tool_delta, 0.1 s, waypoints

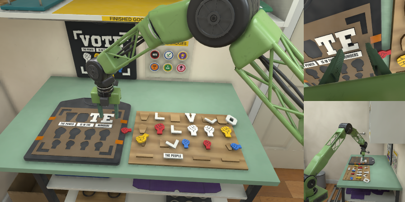R -174 599 670, 0 100 0, 100 0 -5, 56. Base. Camera 648, 1 61 80, 100 -2 0

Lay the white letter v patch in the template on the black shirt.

R507540490500500499503 B500500499
